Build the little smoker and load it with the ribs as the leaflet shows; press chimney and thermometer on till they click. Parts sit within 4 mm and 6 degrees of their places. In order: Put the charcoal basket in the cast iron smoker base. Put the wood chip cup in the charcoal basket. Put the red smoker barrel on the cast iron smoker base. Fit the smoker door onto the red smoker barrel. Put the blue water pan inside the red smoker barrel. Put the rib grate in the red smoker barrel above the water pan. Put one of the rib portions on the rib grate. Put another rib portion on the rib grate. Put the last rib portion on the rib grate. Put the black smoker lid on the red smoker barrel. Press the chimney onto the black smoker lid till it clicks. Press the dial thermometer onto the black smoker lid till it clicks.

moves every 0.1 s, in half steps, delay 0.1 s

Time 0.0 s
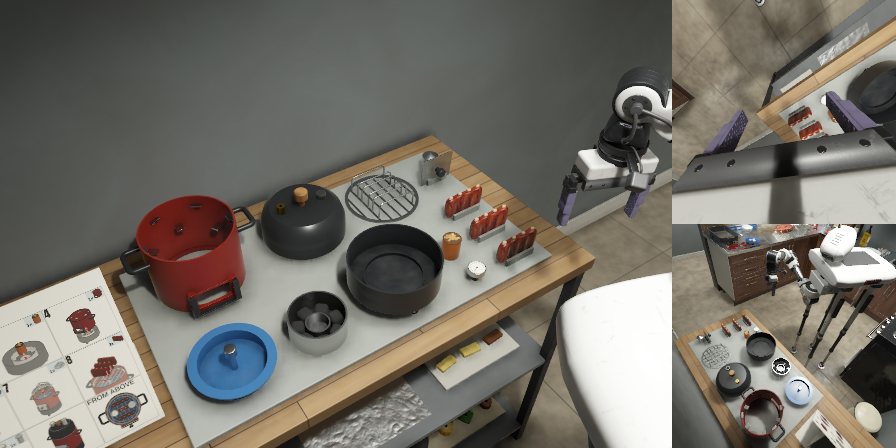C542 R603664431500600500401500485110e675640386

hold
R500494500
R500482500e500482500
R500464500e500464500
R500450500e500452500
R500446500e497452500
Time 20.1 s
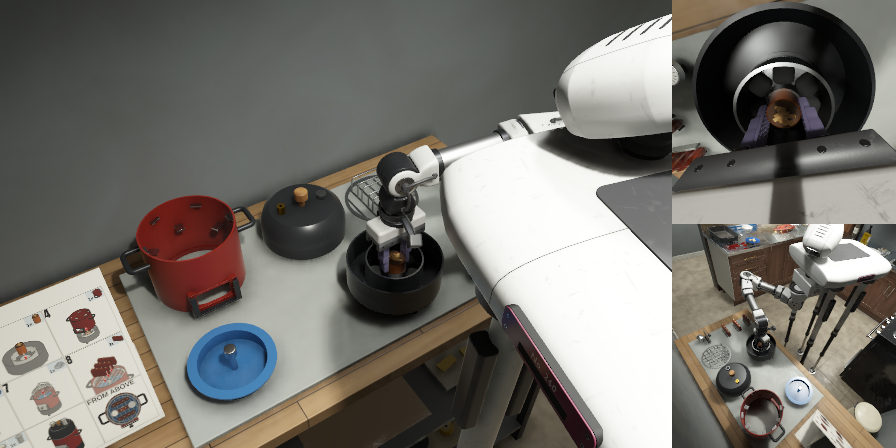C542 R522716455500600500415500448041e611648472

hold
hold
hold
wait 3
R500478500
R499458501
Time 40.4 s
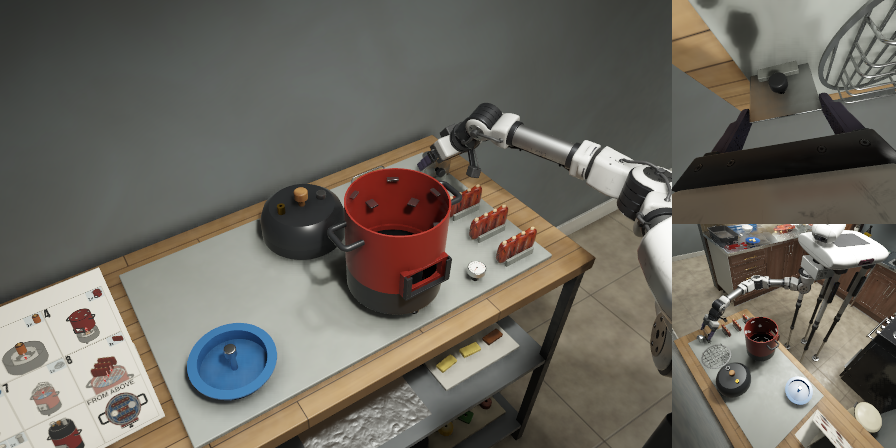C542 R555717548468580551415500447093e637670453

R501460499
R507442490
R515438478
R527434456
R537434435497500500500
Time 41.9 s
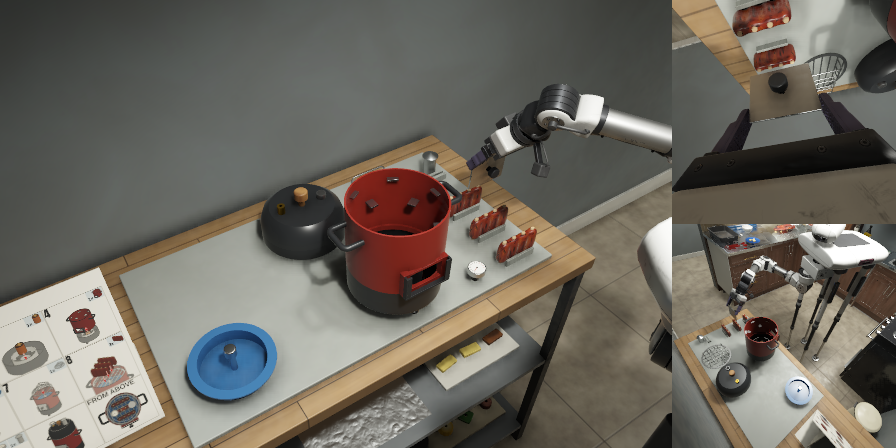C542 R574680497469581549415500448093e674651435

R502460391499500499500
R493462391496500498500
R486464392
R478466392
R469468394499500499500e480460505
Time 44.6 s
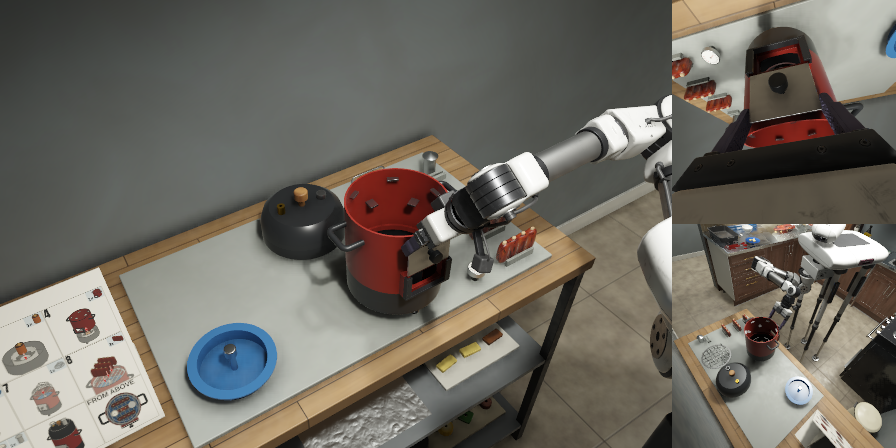C542 R534678434472584546415500447093e631633449

hold
hold
hold
R501516499
R500534500
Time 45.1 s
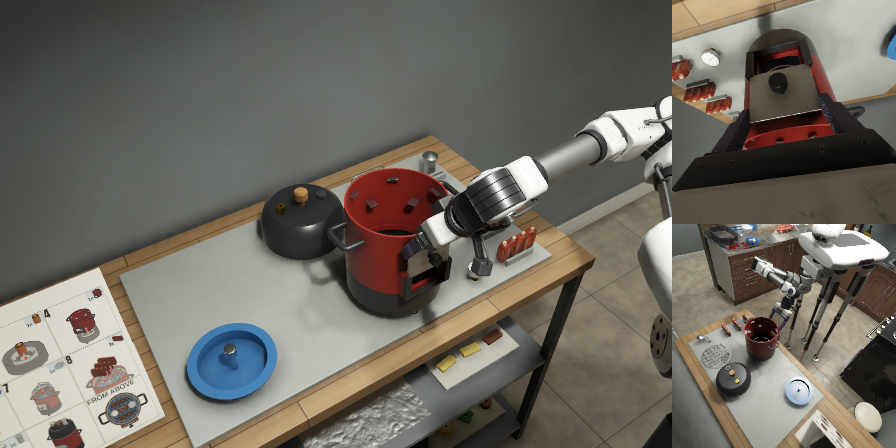C542 R534680434472584546415500448093e631634450

R500546500
R500544500
R501540499
R499534499
R499522499
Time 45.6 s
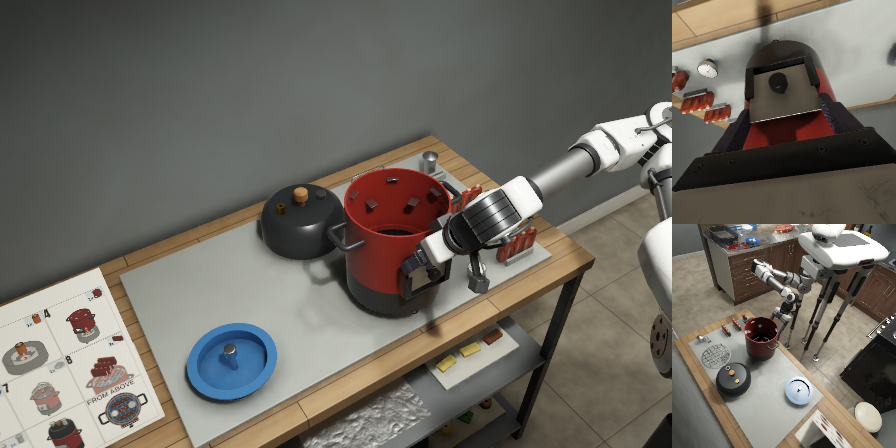C542 R534690434472584546415500448093e631637451

R500508500
hold
hold
R500504500499500499517
hold
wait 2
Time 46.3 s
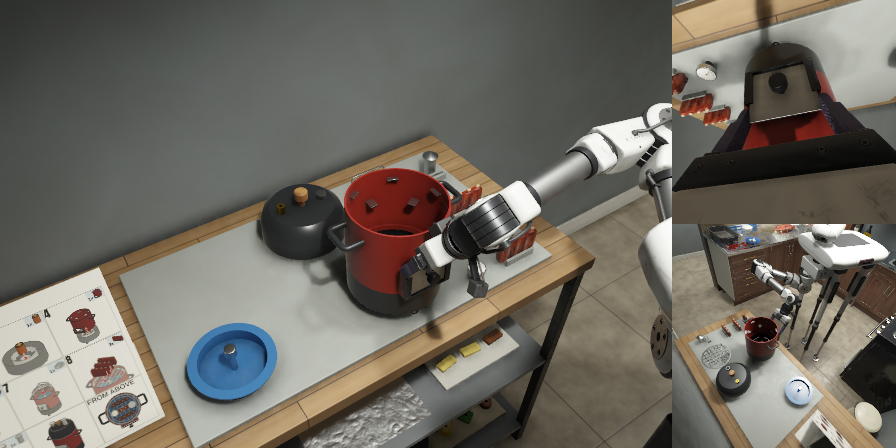C542 R534691433471584546415500448093e630638451

hold
hold
hold
hold
R501480501
R501460499
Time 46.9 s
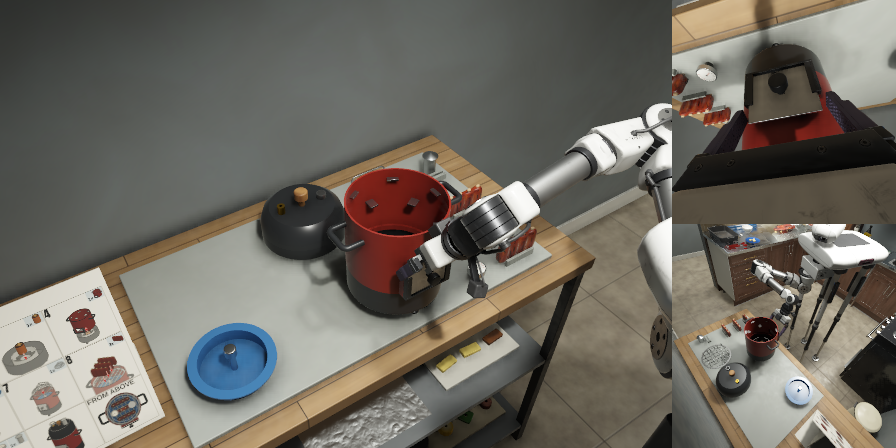C542 R534691433472584546415500447110e630637451

R500450489
R495456474499502499500
R479464448496504498500e445474497
R458470427494506497486e408470496
R435482419493506496500
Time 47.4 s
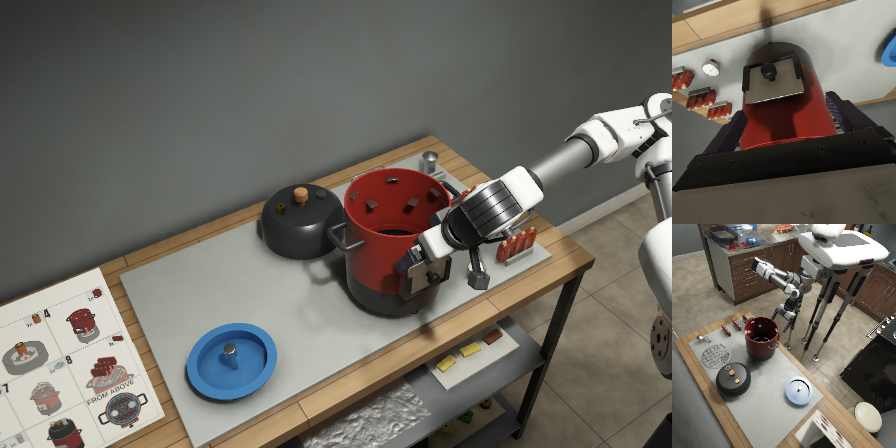C542 R531680424474586544414500450110e621630450

R416492425493508496472
R401504439492508497500
R395512450492508497468
R392520461490508495500
R389524470490510495481e389520467
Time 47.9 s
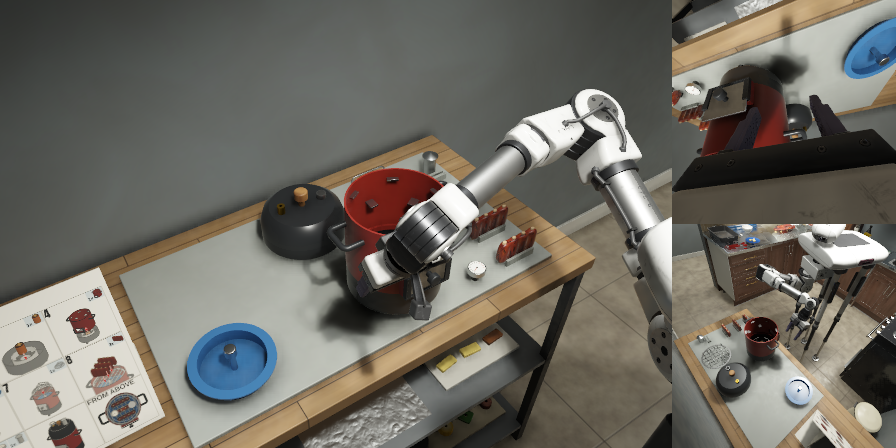C542 R507681409481590540410500456065e589627443

R389528478490510495500e396532466
R389532484490510498494
R389534490490508498500
R387536494490508498500
R388540498492508497500
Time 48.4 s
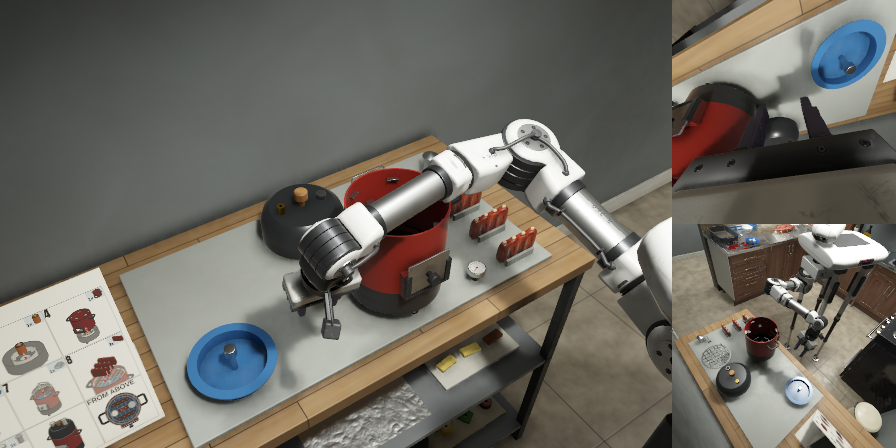C542 R479689404487593533407500464045e564635432

R391544501490508498500
R391548504490508498500
R394552507492508500500
R399560510493506498500
R409564511494504500500
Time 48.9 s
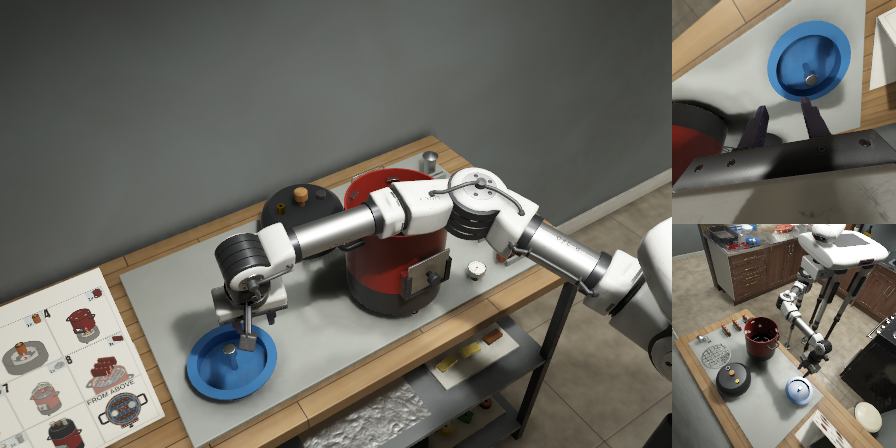C542 R452701404492596526404500471045e543646415

R435562512
R460552510499502501500
R483532508
hold
hold
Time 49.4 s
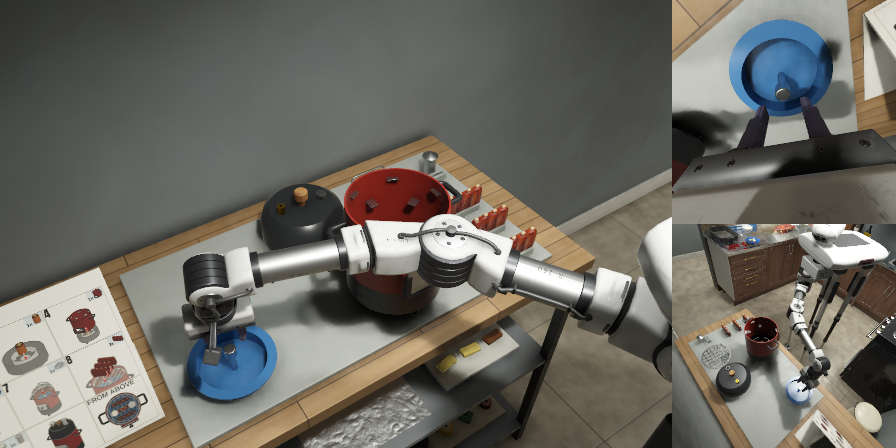C542 R442711405493597524404500473045e536654404

hold
R499522501
R499544501501498501500
R500556500
R501548501
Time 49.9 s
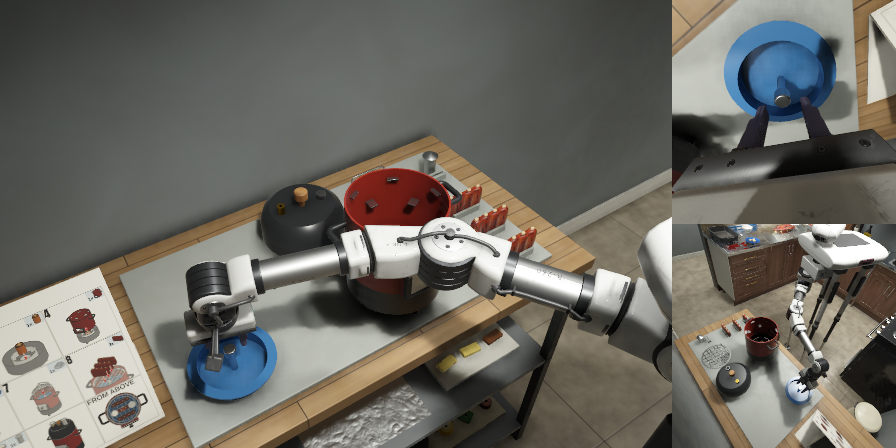C542 R442718406492597525404499472045e536657405

R501528501
hold
hold
R500500500500500500468
hold
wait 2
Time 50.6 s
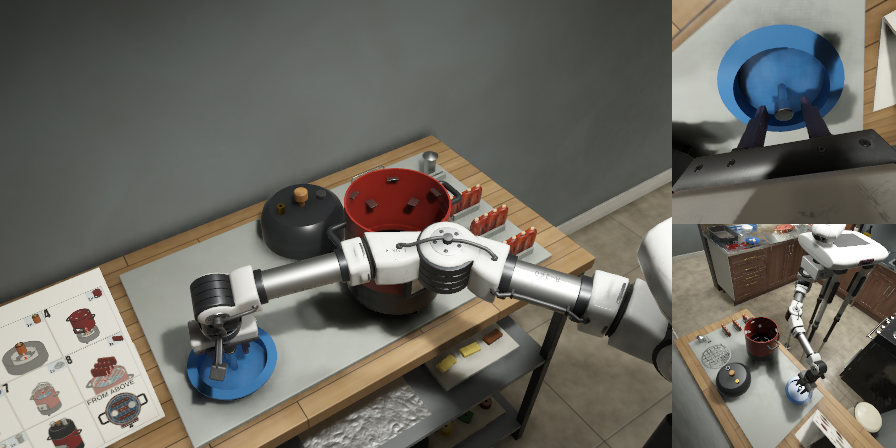C542 R442721406492596525404499472039e536659405

hold
hold
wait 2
R500478500
R503452500
R511420503500502500500
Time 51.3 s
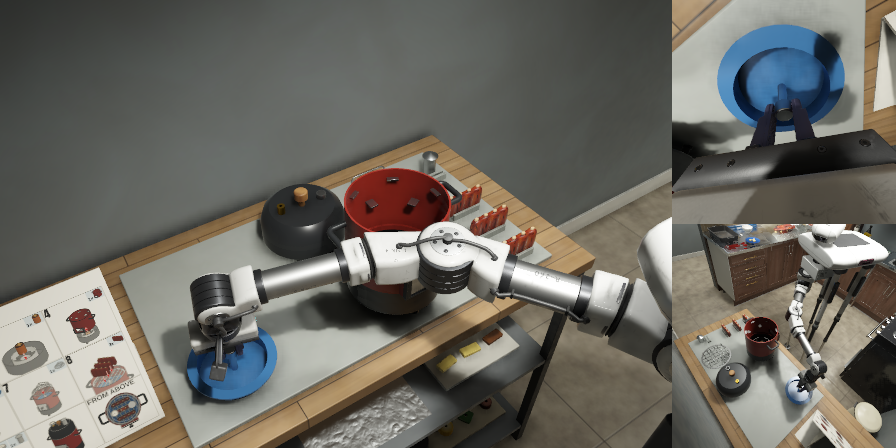C542 R442719406492597525404499472023e537657405

R522400506
R532390511500504500500
R541392517500504500500
R547396521500506500500
R552398526499506499500
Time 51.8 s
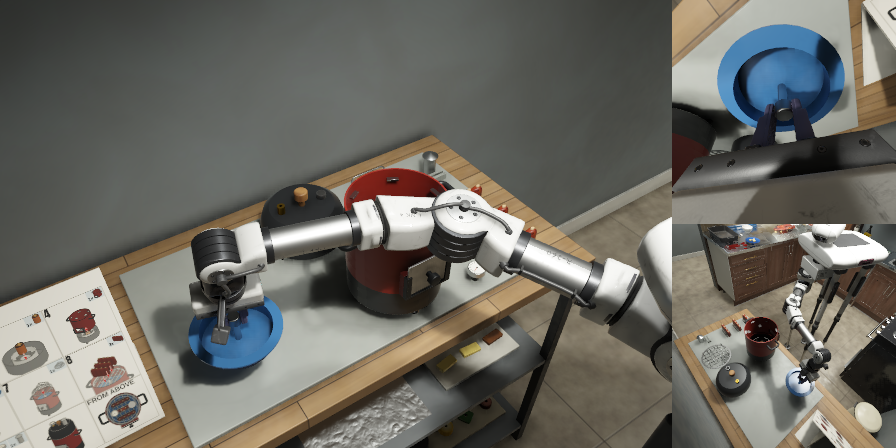C542 R449694408492596525403499474023e544643413

R557402529499508499500
R561406533501508499500
R565410537500508500500
R569416542500508500500
R575422545500508500500
